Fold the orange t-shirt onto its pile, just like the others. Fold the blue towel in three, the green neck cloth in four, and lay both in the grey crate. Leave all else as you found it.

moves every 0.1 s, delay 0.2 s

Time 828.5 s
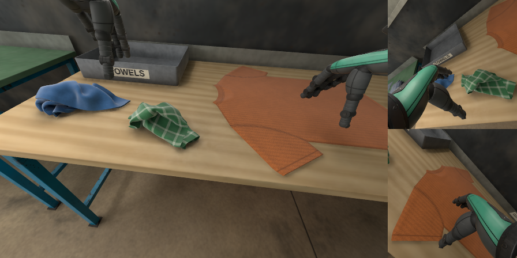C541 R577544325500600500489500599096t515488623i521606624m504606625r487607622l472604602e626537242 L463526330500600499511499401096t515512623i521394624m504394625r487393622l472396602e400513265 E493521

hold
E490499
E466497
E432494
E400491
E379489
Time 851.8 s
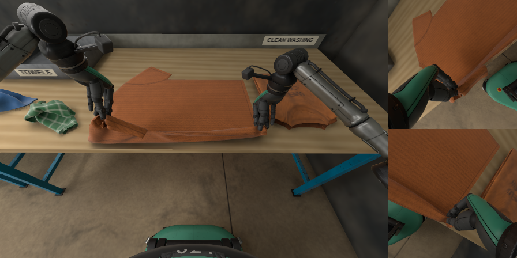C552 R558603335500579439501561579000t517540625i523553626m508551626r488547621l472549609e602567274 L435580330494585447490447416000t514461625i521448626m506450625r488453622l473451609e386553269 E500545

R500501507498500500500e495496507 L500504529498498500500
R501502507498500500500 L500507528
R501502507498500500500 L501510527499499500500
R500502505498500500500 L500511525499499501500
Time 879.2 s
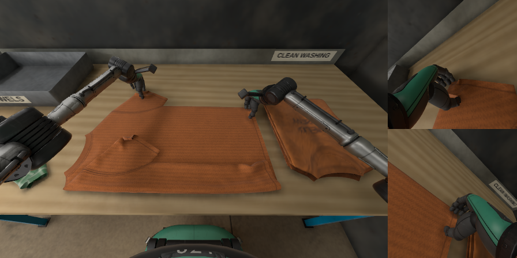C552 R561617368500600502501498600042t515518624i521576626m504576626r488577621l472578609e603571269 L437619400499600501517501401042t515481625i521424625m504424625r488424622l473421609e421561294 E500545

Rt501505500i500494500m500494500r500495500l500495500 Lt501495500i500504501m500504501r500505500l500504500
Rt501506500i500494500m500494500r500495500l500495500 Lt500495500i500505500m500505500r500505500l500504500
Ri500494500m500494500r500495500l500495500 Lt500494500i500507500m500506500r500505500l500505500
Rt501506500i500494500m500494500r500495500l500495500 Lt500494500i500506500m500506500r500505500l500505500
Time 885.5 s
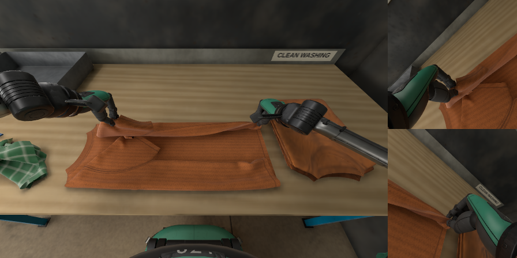C552 R561606344501598520501480598000t514535625i522550626m502550627r488547622l472549609e619562248 L437590327500600505488505401000t515461625i522448626m507449626r487453622l472452609e372537242 E500545

R500507495 L500524485498503500500
R500507496 L500522488498503500500
R500506497 L500519491
R501503498 L500512495499501500500
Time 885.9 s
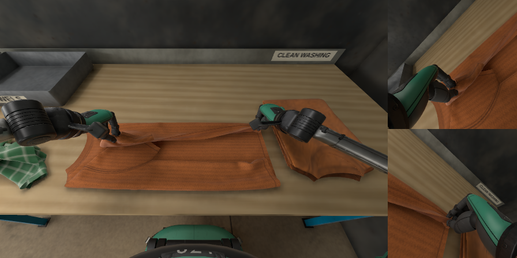C552 R561609341501598520501480598000t514535625i522550626m502550627r488547622l472549609e620562246 L437600319500600501484501401000t515461625i522448626m507449626r487453622l472452609e371534238 E500545

hold
hold
hold
hold
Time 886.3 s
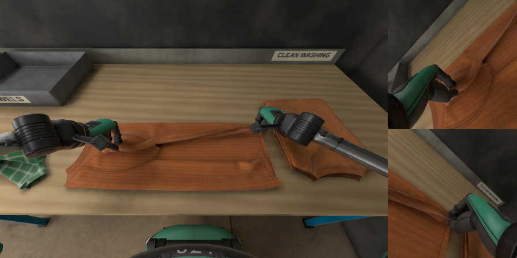C552 R561611340501598520501480598000t514535625i522550626m502550627r488547622l472549609e620562245 L437606317500600499482499402000t515461625i522448626m507449626r487453622l472452609e371534237 E500545

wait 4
R500500503498500500500 L500503499499500501500
R500501507495500500500 L500506498497500501500
R500501509492500501500 L500509498495500501500
R500501509491500501500 L500510499495500501500
R500500509492499500500 L500509499495500501500
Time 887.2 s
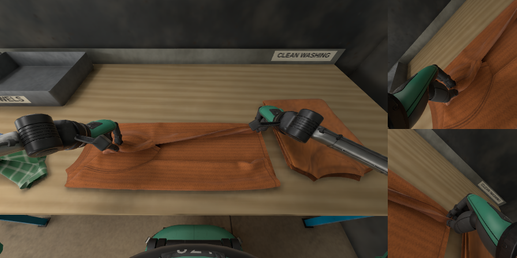C552 R561611342500599515501485599000t514535625i522550626m502550627r488547622l472549609e618564248 L437607316499600496482496402000t515461625i522448626m507449626r487453622l472452609e372537239 E500545

R499500507494499500500 L499507498496500501500
R499500504497500500500
R500500501 L500501499
R501499499500500500500
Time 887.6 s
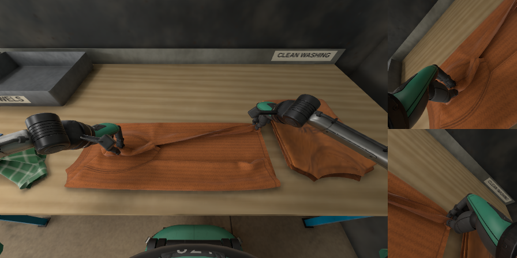C552 R561612345500600505500495600000t514535625i522550625m502550627r488547622l472549609e616565252 L437611315498600490482490402000t515461625i522448626m507449626r487453622l472452609e372539240 E500545

hold
R500500500
Ri496478489 Lt505460479l500499500
R500500500498500500500t504530486i498487493m502494495r499506501l499505501 L500500500499500500500t503471486i498515493m498506496r499495501l499494501
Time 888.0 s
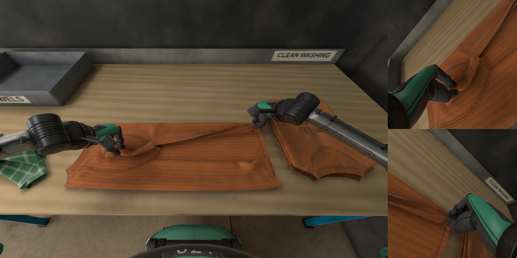C552 R561612345500600504500496600000t514535625i522550625m502550627r488547622l472549609e616566253 L437611315498599490482490402000t515461625i522448626m507449626r487453622l472452609e372539240 E500545

R500499500497500500500t502506497i499506500m501512500r499514501l498514502 L500500500498500500500t501497497i499493500m498490500r500487501l497484501
R500499500496500500500t501486499i499522500m501520499r500522500l500525500 L500499500497500500500t500518500i499481500m498476501r499478500l500474500
R500500500495500500500t500480500i497523500m501517499r500521499l501519499 L500499499497500500500t500523500i499479499m499481500r500478499l501481499
R500500500494500500500t500481501i498519499m501514499r501513499 L500500499496500501500t500521501i500483499m499486499r501486499
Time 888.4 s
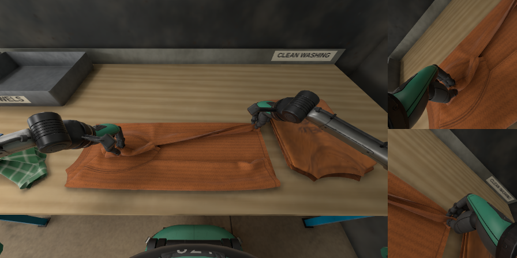C552 R561612345500600501500499600003t515538623i523554626m503558626r487557623l470559611e616566254 L437611315498599488482488402002t515460623i521443626m505443626r487443623l470440611e372540241 E500545

R500499500494500500500t500492500i499508499r501507500l501506499e497498509 L500500499496500501500t500508500i500493499m500495499r501493499l501495499
R500499501494500499500i500502500 L501500499496500501500i500499500
R500499501494500500500m500501500 L500499500496500501500t500499500r500499500
R500500500493500500500 L500499499496500500500
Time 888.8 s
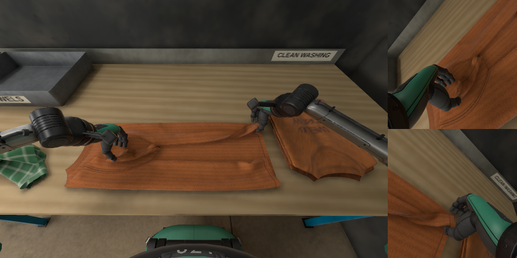C552 R561611345500600491500509600043t515518624i521576625m504575625r488575622l472577609e614566258 L437611314496598482482481403043t515482625i521424625m504425625r488425621l472423609e373542242 E500545

R500499500493500500500t500501501i500499500 L500500499496500500500
R500499500494500500500 L500500499497500501500
R500499500495500500500 L500500499497500501500
R500500500495500499500 L501500499497500500500
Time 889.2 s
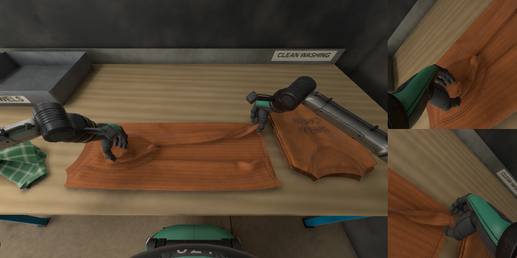C552 R561611344500598482500518598042t515518624i521575625m504576625r488576622l472577609e612566260 L437611314496597477482476404042t515481625i521425626m504425625r488424622l472422609e373543244 E500545

R500499500496500500500 L501500500497500500500
R500499500
hold
hold
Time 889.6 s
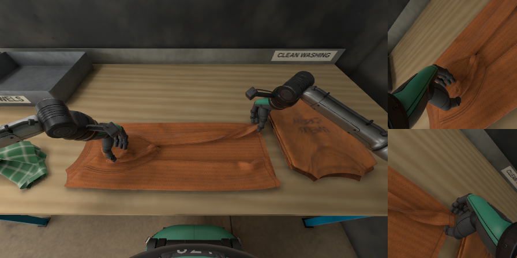C552 R561611344500597476500524597041t515519625i521575625m504576625r488576622l472577609e611566263 L437611313496596472483472406042t515481625i521425626m504425625r488424622l472422609e374545245 E500545

R499500495499500499500 L501500496499499501500
R499501491498500499500 L503500492497499501500
R499501489497500500500 L505500491496499501500
R499500489 L505499491496499501500
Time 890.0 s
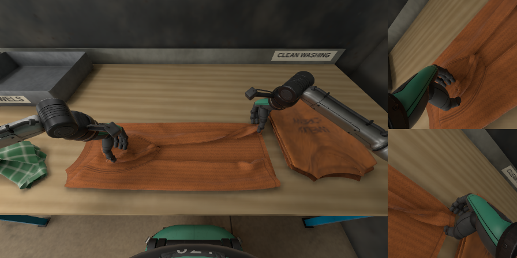C552 R561611343500597475500525597041t515519625i521575625m504576625r488576622l472577609e611566263 L437611312495596471484471406042t515481625i521425626m504425625r488424622l472422609e374545245 E500545

R499500489498500500500 L505500491496499501500
R499500489497501500500 L504500490496499500500
R499500489497501500500 L504500490496499500500
R499500489498500500500 L504500491496499501500
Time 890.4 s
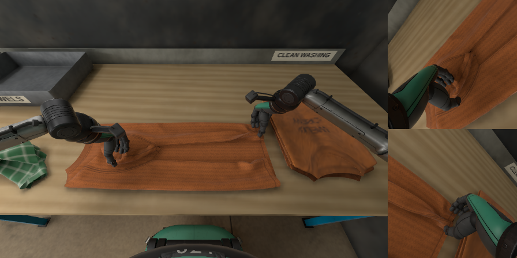C552 R560611338500596472500528596041t515519625i521575625m504576625r488576622l472577609e612566261 L440611308494594466485465407042t515481625i521425626m504425625r488424622l472422609e374546246 E500545

R499500488498500500500 L505500491496499501500
R499500488498500500500 L505500490497499501500
R499499488498500500500 L505500489497499500500
R499499487498500500500 L505499489496499500500
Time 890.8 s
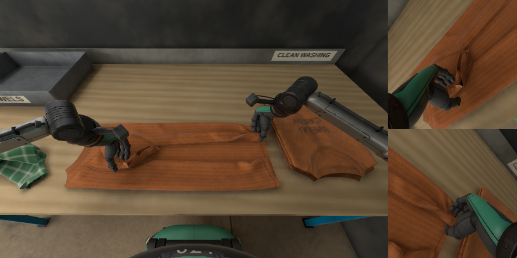C552 R560612333500595469501531595041t515519625i521575625m504576625r488576622l472577609e613565259 L441611304494592460487460409042t515481625i521425626m504425625r488424622l472422609e375547247 E500545

R499500487498500500500 L505499489496499500500
R499500487498500500500 L505499490497499501500
R500500488498500500500 L504500490497499501500
R500500488498500500500 L504499491497499500500
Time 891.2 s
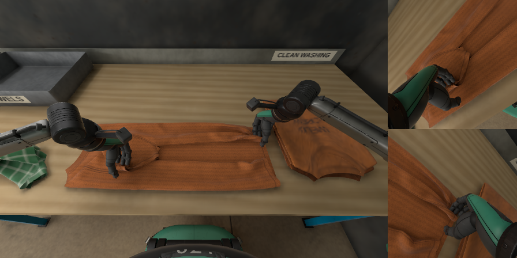C552 R559611327500594466501534594041t515519625i521575625m504576625r488576622l472577609e615564257 L444611299494589456489455411042t515481625i521425626m504425625r488424622l472422609e375548248 E500545

R500500488497500500500 L504499491497499500500
R499499489 L504498492497499500500
R499497490498500500500 L503497492497500500500
R499495490 L503495493497500500500
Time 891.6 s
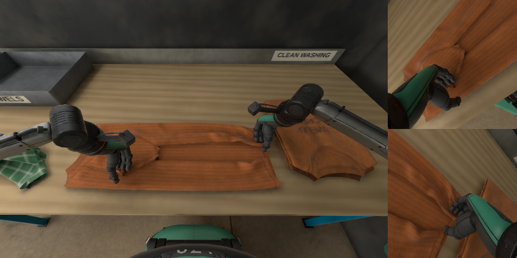C552 R559611322500593463501537593041t515519625i521575625m504576625r488576622l472577609e617563255 L445610295494587452491451413042t515481625i521425626m504425625r488424622l472422609e375549248 E500545

R499492490498500500500 L502493494497500501500
R499488490 L502490495
R499486491498500500500 L502489495498500500500
R499486492 L501489495497500500500
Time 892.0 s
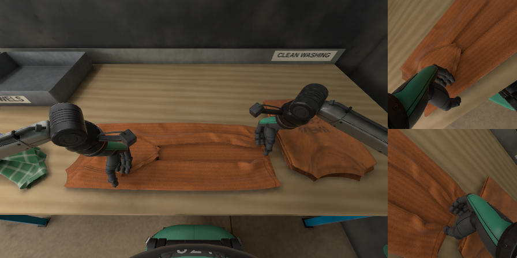C552 R558608317500592461501539592041t515519625i521575625m504576625r488576622l472577609e618561253 L447607291494585448491448415042t515481625i521425626m504425625r488424622l472422609e375549249 E500545

R500491495 L500492497
hold
hold
hold
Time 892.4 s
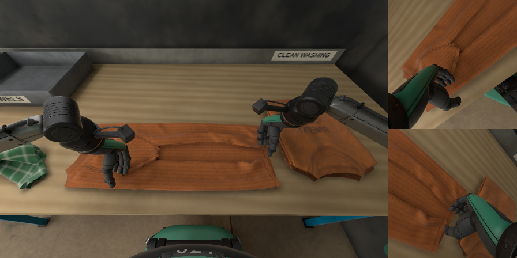C552 R558604315501592460501540592041t515519625i521575625m504576625r488576622l472577609e619559252 L447604290494584446491446417042t515481625i521425626m504425625r488424622l472422609e375548249 E500545

R500497504501496501500t500496500i500504500m500504500r500504500l500504500 L506496503502503499500t500504500i500496500m500496500r500496500l500496500
R499494507502493502500 L512491505504507498500
R499493510503491502500l500503500 L515489507505509498500e505504512
R499493511504489502500 L517488507505510498500
R499492512505488502500 L519488507505512497500t500501500
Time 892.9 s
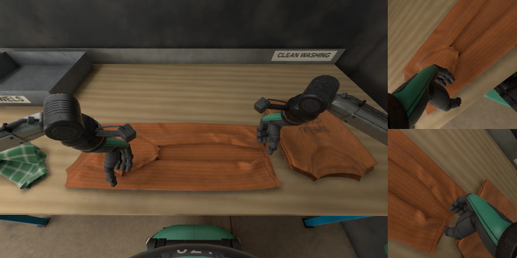C552 R558603316501592461496539592047t515516625i521578625m504579625r488579622l472581609e619559253 L449602291493585449486448416047t515484625i521422626m504421625r488421622l472419609e376550251 E500545

R498492512505487502500 L521488508506512497500
R497492513506486502500 L524488508507513497500
R497493514506485502500 L526488508507514496500
R497493514506485502500 L527489508507515496500
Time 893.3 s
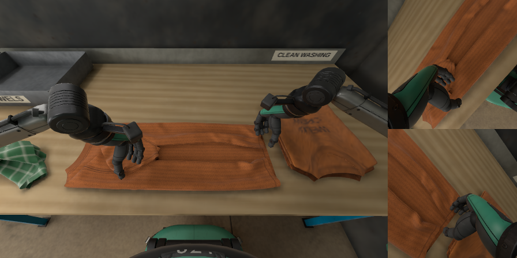C552 R558600321505595468478533592049t515515625i521579625m504579625r488579622l472581609e619559254 L457597295488590457470456415050t515485625i521421626m504421625r488421621l472419609e379553257 E500545

R496494515506484503500 L528490508507515496500
R496495516506483503500 L530492508508515496500
R495496516507483503500e498499505 L532494508508516496500
R495498516506483503500 L533496506508516496500
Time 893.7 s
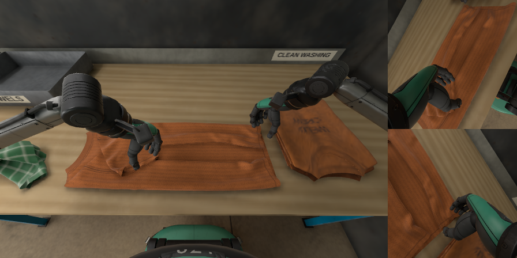C552 R556597329508598479453522585049t515515625i521579625m504579625r488579622l472581609e618559256 L470592300485595472447468421050t515486625i521421626m504421625r488421621l472419609e387559268 E500545

R495499516505482503500 L533498505507516495500
R493500516503482503500 L534500505505517495500
R491501516502482503500 L535501506503517495500
R489502516501481503500 L536502506502517495500
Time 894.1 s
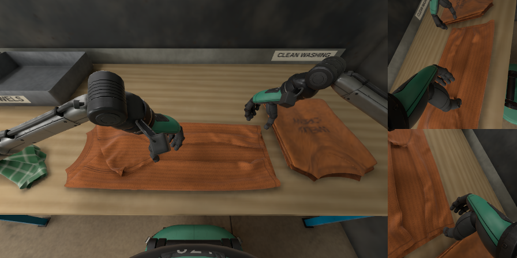C552 R554596336508599489433514573049t515515625i521579625m504580625r488579622l472581609e616560259 L483591303485598485429479432050t515486625i521421626m504421625r488421621l472419609e394562274 E500545

R488503516501481503500 L536504506502517495500
R486503516502482503500 L536505505502517496500
R486503516502483503500 L536506504502516496500
R485503515501484502500 L536507503502515495500
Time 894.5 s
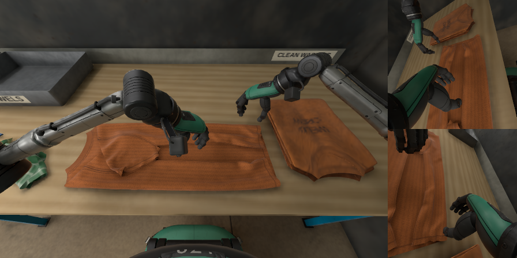C552 R549597344506600494413508549049t515515625i521579625m504579625r488579622l472581609e608564268 L501593306489599492411487455050t515486625i521421626m504421625r488421621l472419609e407567283 E500545

R485504514501484502500 L535508503502514495500
R485505513502484502500 L533509503501514496500
R485505512502486502500 L532509503501513496500
R486505511501487502500 L530510502502512496500
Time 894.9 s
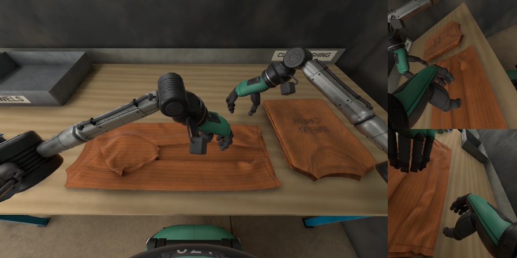C552 R542599351503600497404504526049t515515625i521579625m504579625r488579622l472581609e599566277 L517596307494600497403493477050t515486625i521421626m504421625r488421621l472419609e419570287 E500545

R487505510501488502500 L527510501502511496500
R488505509501489502500 L524509500501510497500
R490504508501491501500 L521508500501508498500
R494502504 L512504500501504498500
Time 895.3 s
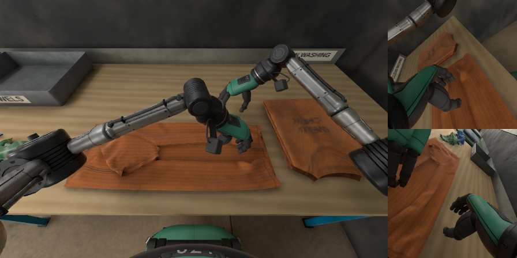C552 R537601355501600499400501509049t515515625i521579625m504579625r488579622l472581609e593566282 L528600308498600499400498493050t515486625i521421626m504421625r488421621l472419609e426572289 E500545

R498501501500499500500 L504501500
hold
L500500500500500500500
hold
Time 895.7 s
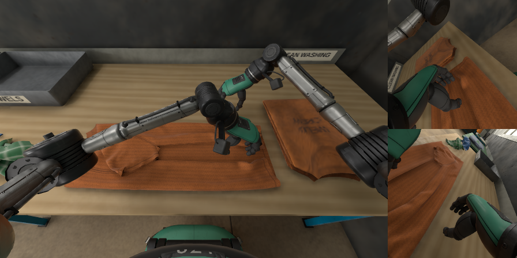C552 R534602358500600499400500501049t515515625i521579625m504580625r488579622l472581609e589566285 L534602308500600500400500500050t515486625i521421626m504421625r488421621l472419609e431573290 E500545

hold
B496494500
L499499499 B491485500
B485476500
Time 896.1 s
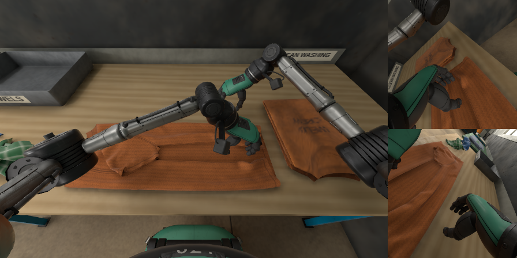C552 R534602358500600499400500501049t515515625i521579625m504580625r488579622l472581609e589566285 L534602309500600500400500500050t515486625i521421626m504421625r488421621l472419609e431573290 E500545

B480469500
B478465500
B479466500
B481470500
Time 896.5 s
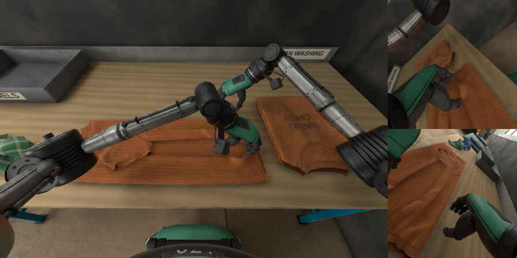C552 R534602358500600499400500501049t515515625i521579625m504580625r488579622l472581609e589566285 L534602308500600500400500500050t515486625i521421626m504421625r488421621l472419609e431573289 E500545

B485477500
B491487500
hold
L497500502
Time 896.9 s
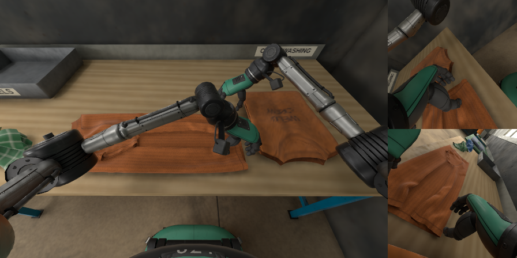C552 R534602358499600500400499501049t515515625i521579625m504580625r488579622l472581609e588566286 L534602308500600500400500500050t515486625i521421626m504421625r488421621l472419609e430573290 E500545

hold
hold
hold
hold
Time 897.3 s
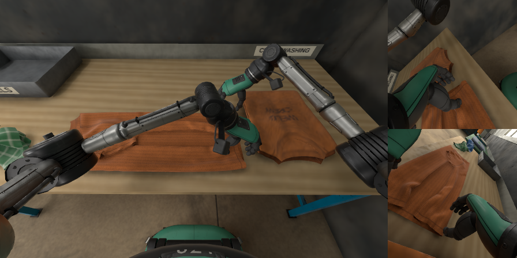C552 R534602357500600499400500501049t515515625i521579625m504580625r488579622l472581609e589566285 L534602308500600500400500500050t515486625i521421626m504421625r488421621l472419609e432572289 E500545

hold
hold
R500508500 L499509500
R500516499 L500518500
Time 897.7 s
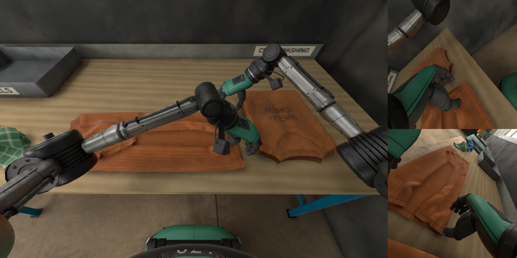C552 R534602358500600499400500501049t515515625i521579625m504580625r488579622l472581609e589566285 L534602308500600500400500500050t515486625i521421626m504421625r488421621l472419609e431573290 E500545

R499520498 L500521501
R499519499 L499519501
R499512499 L499512501
L500504500
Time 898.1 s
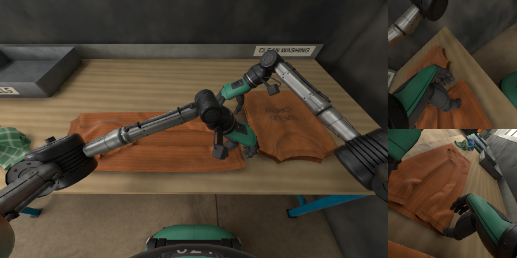C552 R534609357500600499400500501049t515515625i521579625m504580625r488579622l472581609e588568284 L534609309500600500400500500050t515486625i521421626m504421625r488421621l472419609e430575288 E500545

hold
R501499500
hold
hold
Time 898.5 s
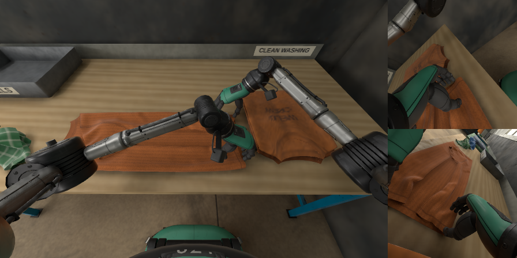C552 R534611357500600499400500501049t515515625i521579625m504580625r488579622l472581609e588569284 L534612309500600500400500500050t515486625i521421626m504421625r488421621l472419609e431576287 E500545

R500499500
hold
R500499500
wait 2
R500500500 L499501500
R499505500 L499506499
R499511500 L499512498
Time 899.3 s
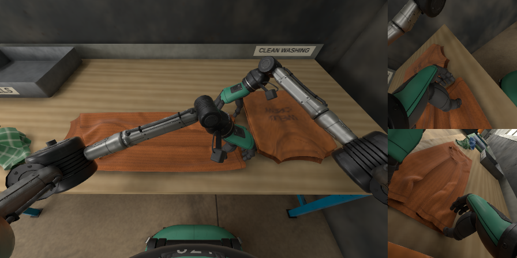C552 R534611357500600499400500501049t515515625i521579625m504580625r488579622l472581609e588569284 L534612309500600500400500500050t515486625i521421626m504421625r488421621l472419609e431576287 E500545

R499514500 L498515499
R499513501 L498514500
R499509500 L499510499
R500506500 L500506499
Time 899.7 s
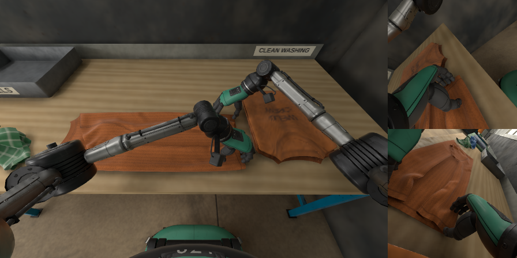C552 R534615358500600499400500501049t515515625i521579625m504579625r488579622l472581609e587570284 L533616308500600500400500500050t515486625i521421626m504421625r488421621l472419609e430577286 E500545

Ri500501500
R500505500500500499500t500500499
hold
R501504500i500502501
